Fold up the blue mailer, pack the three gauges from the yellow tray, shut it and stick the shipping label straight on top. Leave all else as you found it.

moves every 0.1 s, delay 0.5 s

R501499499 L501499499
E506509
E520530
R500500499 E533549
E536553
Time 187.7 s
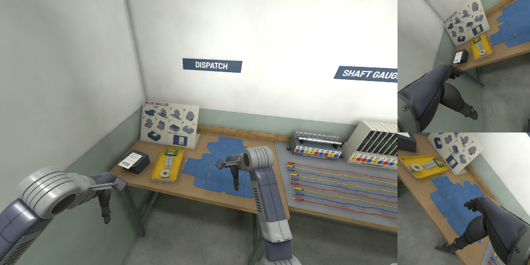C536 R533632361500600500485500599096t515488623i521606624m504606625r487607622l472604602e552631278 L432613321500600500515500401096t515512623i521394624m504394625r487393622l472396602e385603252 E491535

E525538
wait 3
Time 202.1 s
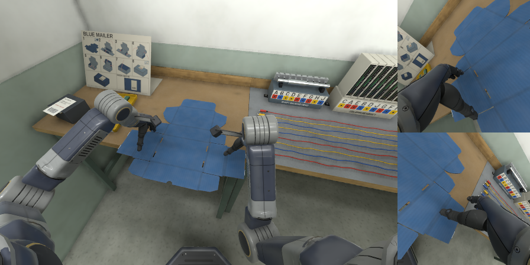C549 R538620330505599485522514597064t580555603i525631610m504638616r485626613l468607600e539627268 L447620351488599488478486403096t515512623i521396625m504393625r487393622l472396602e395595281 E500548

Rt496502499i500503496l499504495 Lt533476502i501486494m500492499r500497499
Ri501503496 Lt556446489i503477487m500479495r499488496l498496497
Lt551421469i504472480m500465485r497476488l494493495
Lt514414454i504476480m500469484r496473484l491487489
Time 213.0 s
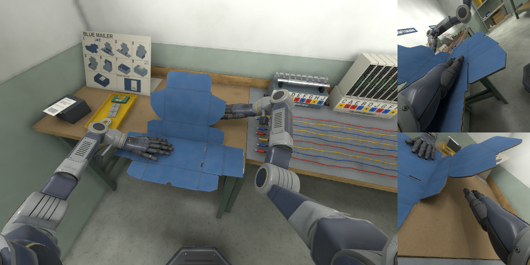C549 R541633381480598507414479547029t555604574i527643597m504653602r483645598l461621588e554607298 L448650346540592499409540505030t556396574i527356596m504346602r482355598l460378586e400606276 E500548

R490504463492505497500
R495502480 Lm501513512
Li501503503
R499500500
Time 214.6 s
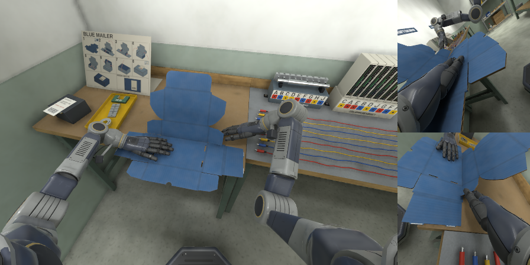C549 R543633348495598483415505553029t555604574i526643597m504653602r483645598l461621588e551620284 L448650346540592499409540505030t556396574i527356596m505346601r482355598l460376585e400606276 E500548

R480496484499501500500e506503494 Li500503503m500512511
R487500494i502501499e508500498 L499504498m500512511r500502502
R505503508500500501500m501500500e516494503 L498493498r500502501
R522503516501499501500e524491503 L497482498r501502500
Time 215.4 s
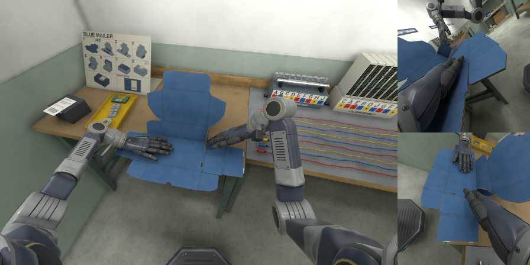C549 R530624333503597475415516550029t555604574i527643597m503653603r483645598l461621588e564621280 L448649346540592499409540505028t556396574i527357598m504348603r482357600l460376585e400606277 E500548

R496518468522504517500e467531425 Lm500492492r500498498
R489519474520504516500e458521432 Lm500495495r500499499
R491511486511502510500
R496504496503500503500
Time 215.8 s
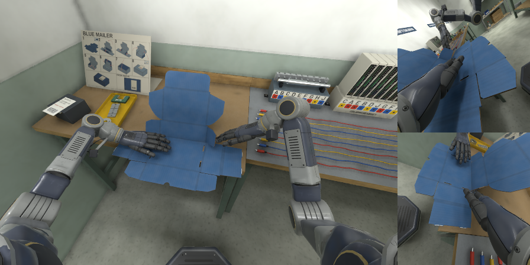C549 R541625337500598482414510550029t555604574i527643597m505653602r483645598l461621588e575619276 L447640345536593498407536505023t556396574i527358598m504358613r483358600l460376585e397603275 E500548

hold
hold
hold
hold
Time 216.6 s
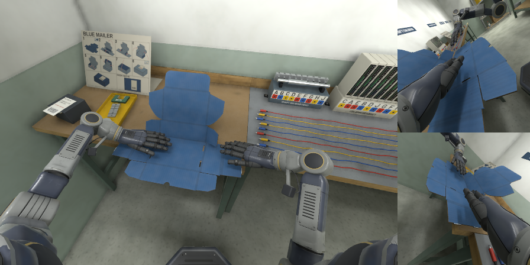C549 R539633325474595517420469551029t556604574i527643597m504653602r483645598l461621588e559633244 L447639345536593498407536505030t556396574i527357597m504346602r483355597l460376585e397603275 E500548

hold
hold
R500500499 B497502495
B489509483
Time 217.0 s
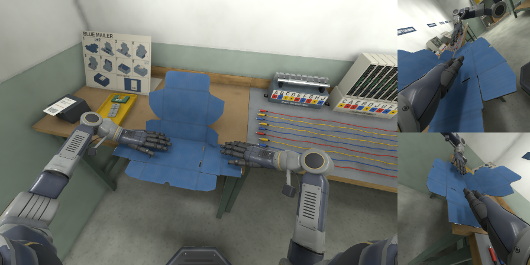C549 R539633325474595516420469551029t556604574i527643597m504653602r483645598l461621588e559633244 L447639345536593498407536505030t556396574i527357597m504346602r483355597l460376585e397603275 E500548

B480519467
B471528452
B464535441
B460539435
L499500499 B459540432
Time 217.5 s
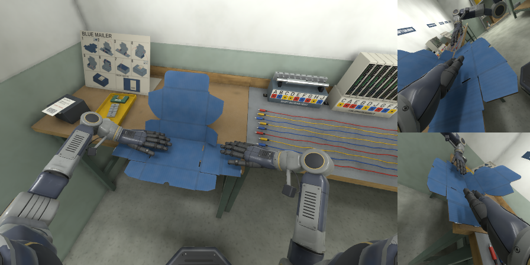C549 R539633325474595516420470551029t556604574i527643597m504653602r483645598l461621588e559632244 L447639345536593498407536505030t556396574i527357597m504346602r482355597l460376585e397603275 E500548

B461539434
B465535440
B471528450
B478520463
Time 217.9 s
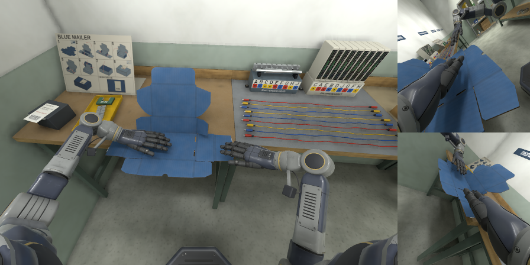C549 R539633325474595516420469551029t556604574i527643597m504653602r483645598l461621588e560633247 L447639345536593498407536505030t556396574i527357597m504346602r483355597l460376585e397603275 E500548

B488511480
hold
hold
hold
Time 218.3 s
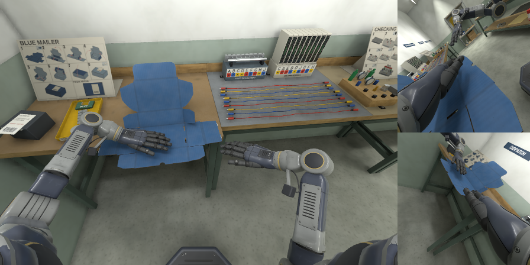C549 R539633326474595517420469551029t556604574i527643597m504653602r483645598l461621588e561633248 L447639345536593499407536505030t556396574i527357597m504346602r483355597l460376585e398603276 E500548

hold
hold
hold
hold
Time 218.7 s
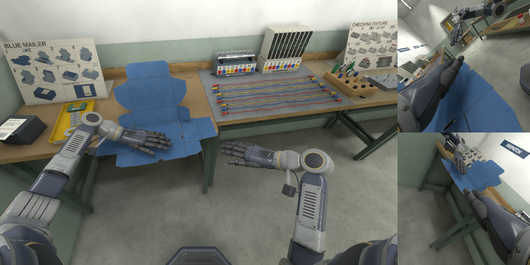C549 R539633326474595517420469551029t556604574i527643597m504653602r483645598l461621588e560633244 L447639345536593499407536505030t556396574i527357597m504346602r483355597l460376585e397603276 E500548

hold
hold
hold
hold
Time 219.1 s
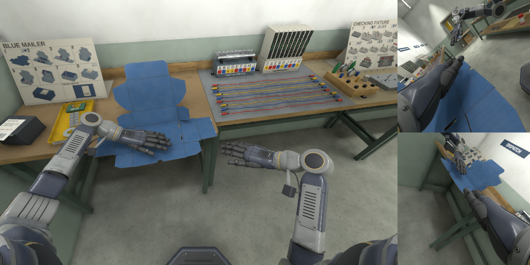C549 R539633325474595517420470551029t556604574i527643597m504653602r483645598l461621588e559633244 L447639345536593499407536505030t556396574i527357597m504346602r483355597l460376585e397603275 E500548

Re496500502
hold
Re494501503
hold
Re493500503
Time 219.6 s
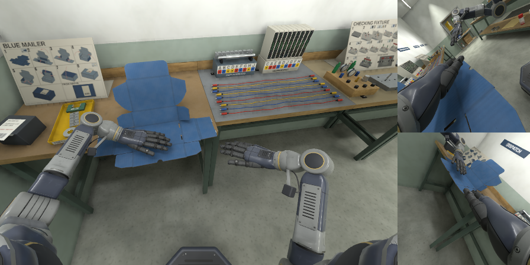C549 R539633325474595516420470551029t556604574i527643597m504653602r483645598l461621588e559633244 L447639345536593498407536505030t556396574i527357597m504346602r483355597l460376585e397603275 E500548

R499501498 L498499500500499500500
R480510494501501502500 L484501510500494500500
R461519491503502503500 L467503521500488500500
R450523488503502504500 L458504526500486500500
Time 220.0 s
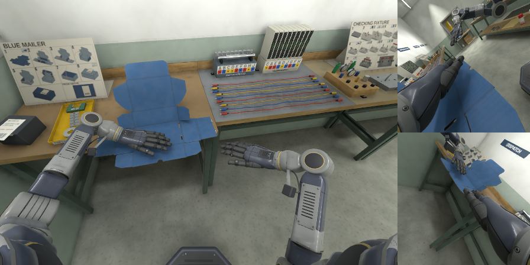C549 R539633325474595516420469551029t556604574i527643597m504653602r483645598l461621588e557633245 L447639345536593498407536505030t556396574i527357597m504346602r483355597l460376585e397603275 E500548

R449524487503502504500 L458504526500486500500
R450525487504502504500 L464507523500487501500
R450524488504502505500e494493466 L472511519501489501500
R450524488503502505500 L484514511501494501500
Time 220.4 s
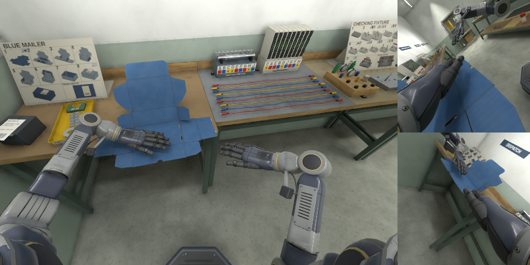C549 R535635324473595517421468552029t556604574i527643597m504653602r483645598l461621588e553633242 L444639347536593500407536501030t556396574i527357597m504346602r482355597l460376585e396603275 E500548

R451524488503502505500 L495515504e504497506
R451524488504502505500 L500516500e504499504
R450523490504502504500 L501515499e505501504
R452518498503502503500 L501511498i500500499m500501500e504501503
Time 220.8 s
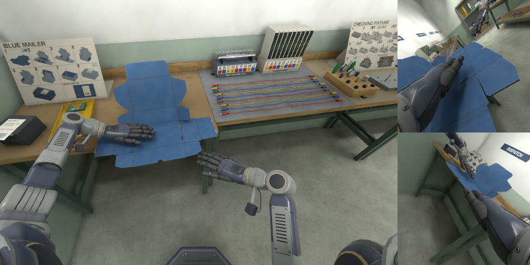C549 R514645320469592522424462553029t556604574i527643597m504653602r483645598l461621588e545631225 L426642359536593506409536482030t556396574i527357597m504346602r482355597l460376585e397599280 E500548

R454512509502501503500 Li500502502m500502502
R457506519 Li500503504m501504505l500501500
R462500522 Li501502503m501503504r500502503
R478490516 Lt499500501i500504505m501504505
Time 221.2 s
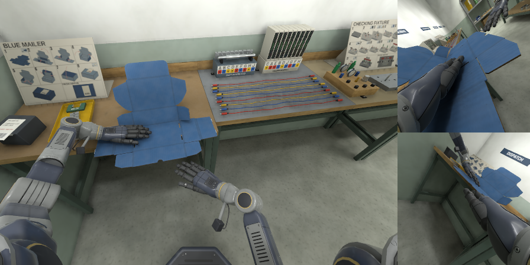C549 R491656315463589527429454553029t556604574i527643597m504653602r483645598l461621588e545628214 L422648362535593509410536477030t556396574i527356596m504345601r482355597l460376585e398597283 E500548

R494481506500500500500 L501505498498500503500i500504505m500505506r500503505
R500476500499500499500 Li500505505m500506507r500504505
R502475499498500498500 Li500505506r500503504
R502471501497500496500 Lt501501501i500505506m500506507l499499498
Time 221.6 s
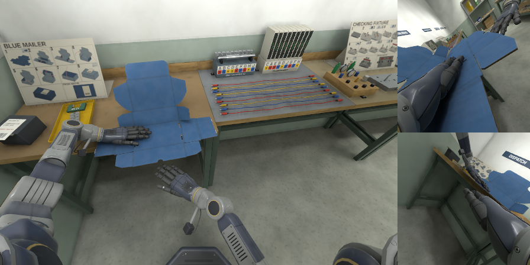C549 R470662318461587530431450553029t556604574i527643597m504653602r483645598l461621588e550631225 L422650363537592510410538477032t556396574i527354593m504343597r482353594l460376585e399598284 E500548

R503467503495500493500 L501506498t501501500i500505506m501507508l499499498
R504465503492500489500r500502498 Li500506507r500504504l499499497
R504465503490500486500m500502498 Lt500501501m501507508l500499497
R503465505490500485500r500503496e500478576 Lt499500501i500507507m500508509l500498496
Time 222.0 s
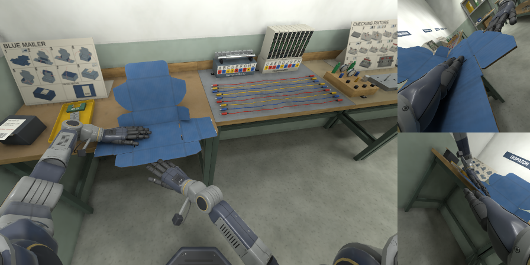C549 R464655321461587529431451553029t556604574i527643597m504653602r483645598l461621588e554633236 L422650362537592511411539477032t556396574i527355594m504344599r482353596l460378586e399598284 E500548

R502466510489500485500r499505494l499504495e492469576 Li500507508r500504504l500498497
R500467515489500485500m500499501r499506493e483462570 Li500507508
R498469519490500485500l499505493 Lt500501502m501508509
R495477524491500487500r498505493l499504493 Lt501501501i501507508m501508509
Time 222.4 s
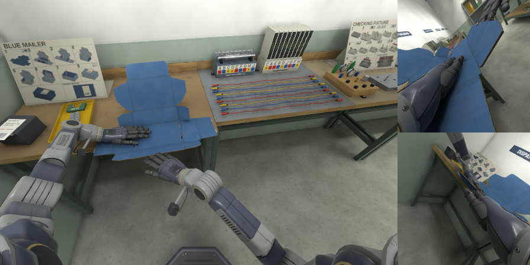C549 R466643322472594521426465557029t556604574i527643597m504652603r483641601l461621588e557632252 L422649363538592511411540477031t555396574i527355595m504345600r482354597l460378587e398598284 E500548

R494486529493500490500r497506493l499504494 Lt501500500i501507507l500499498
R494495529494500493500l500500499 Li501506506m501507508l500501500
R496502525496501495500r496506493 Lm501508508l500499499
R498504516498501498500r496505493l500499500 Li501506506r501503504l499498498
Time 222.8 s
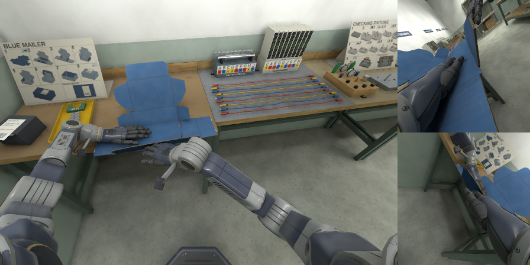C549 R467630324495600503421494561030t556604574i527643597m504654601r484642600l461620589e554620284 L422649363538592510411540477030t555396574i526355596m504345601r482355597l460378587e398598284 E500548

R500502506r495505493l499503496 Lt501500500l499498497
R504500492502500503500r495504494l499503496 Lm501508508l499498497
R507499480504500506500r496502496 Lt499500500
R508503476505500507500r498499501 Lr500503503l500498497
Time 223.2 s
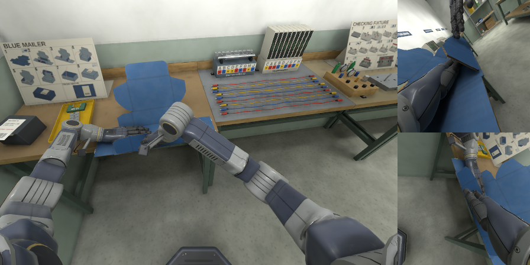C549 R465623334512599491421514560029t556604574i527643597m504653602r484645598l461622587e544605299 L422649363538592511411540477030t556396575i527357597m504346602r482355597l461379588e398598284 E500548

R507507477506501507500r498500500 Li500507507m501509509
R505511480506501508500r499498502
R505514481505500508500 Lr501503503
R510515480504499506500r500496505e518522470
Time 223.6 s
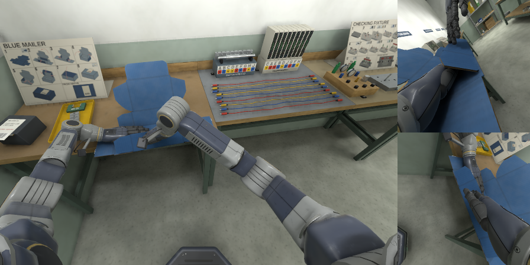C549 R465624336512599491421515560029t556604574i527643597m504653602r481650591l461620589e544604300 L422649362538592511411540477031t557397575i527356596m504346601r482355597l460378587e399598283 E500548

R517515480502498503500r500495507
R531511493499496499500r499494509
R544507508497494496500r499494509
R551504517496493495500r500494508
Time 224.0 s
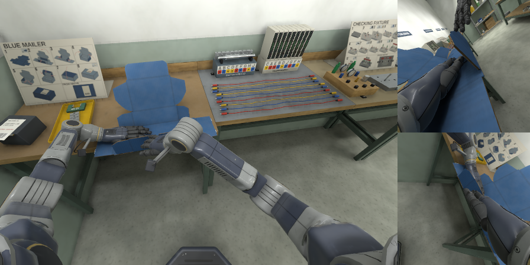C549 R467626327500600501421499561029t556604574i527643597m504653602r480651589l461620589e551615290 L422649363538592511411540477030t555396575i527357597m504346601r482355597l460378587e398598284 E500548

R551501518496492495500r501498503 Lr500503503
R551501518497492495500r501500500
R551501517497492495500 Lm501509509
R551501517497492495500 Li500506507r500503504
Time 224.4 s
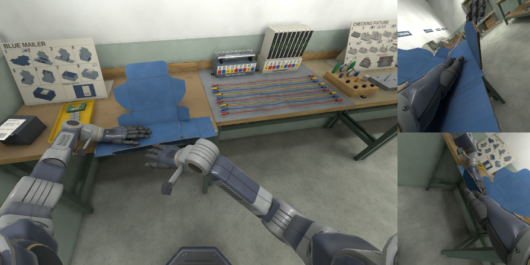C549 R474631321493600506419491557029t556604574i527643597m504653602r482649591l461620589e559624277 L422649363538592511411540477030t555396575i527357597m504347602r482355597l460378587e398598284 E500548

R548501516497492495500e520489507 Lr500504504
R531500511 Lr500503504
hold
Li500506506
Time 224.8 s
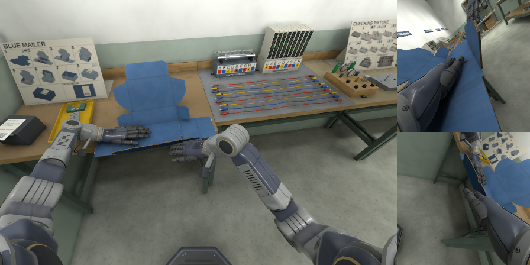C549 R496632328500600501412499548029t556604574i527643597m504653602r482645598l461620589e567624274 L422649363538592511411540477030t555396575i527357597m504347602r482356597l461378587e398598284 E500548

Li500505506r501503503
Lr501502502
Li500506506
R500500500 Li500509509m502509510r500503503
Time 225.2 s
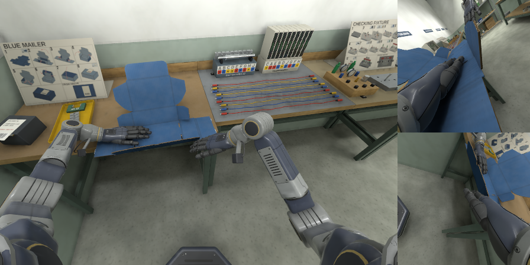C549 R516632334506600498408506538029t556604574i527643597m504653602r482645597l461620589e574621275 L422649362538592511411540477030t555396575i527357597m504347602r482356598l461378587e398598283 E500548

R500500501 Li500508508
Li500506505
R499500500 Li500505504m501508509
Li500505505m501508508
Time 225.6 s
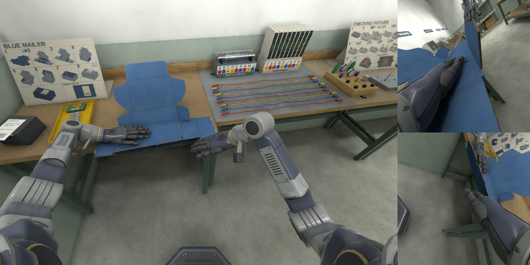C549 R516632334506600498408506539029t556604574i527643597m504653602r482645597l461620589e574620275 L422649363538592511411540477030t555396575i527356597m504347601r482355598l461378587e398598284 E500548

Li500506506m501508508
R500501502500499500500 Lm502508509r501502503
R500503507
R499502513500498500500 Lm501510510
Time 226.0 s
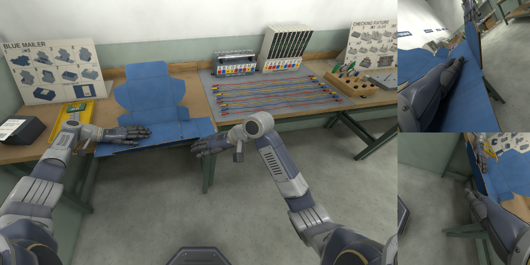C549 R516632335506600498408506539029t556604574i527643597m504653602r482645597l461620589e574620276 L422649363538592511411540477030t555396575i527357597m504347602r482356598l460378587e398598284 E500548

R498496521500496500500 Li500506506m501513512r500502502l500499498
R498492526500495500500 Lm501512511l499498497
R498491528500493500500 Li500505506m501509508l499498497
R498492528500492500500 Lr500502502l499498497
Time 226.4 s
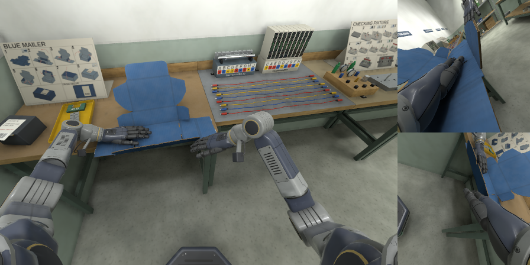C549 R515633335506600498408506538029t556604574i527643597m504653602r482645597l461620589e574620276 L422649363538592511411539477030t555396575i527357597m504346601r482355597l460378586e398598284 E500548

R498493529501491500500
R495495528501489500500r498501498 Lm501510510
R489495525501488501500 Ll500499498
R485497522500488501500m499502498 Ll500500499
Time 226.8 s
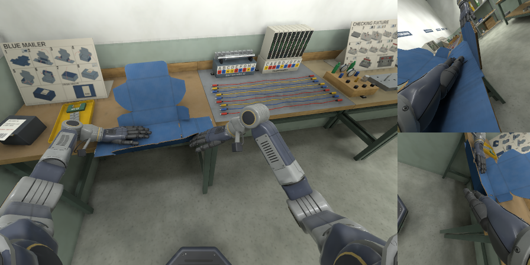C549 R515632343506600497406507533029t556604574i527643597m504653602r483644598l461620589e574615283 L422649363538592511411540477030t555396575i527357597m504347602r482355598l461378587e398598284 E500548

R484500519500490500500m499503497r501500500 Ll500499498
R483503517501492500500 Lm501510511
R484504515501493500500m499502497 Li500506506m501511511l500498497
R492503507500497500500m499502497 Lm501510510r501502502l500498496
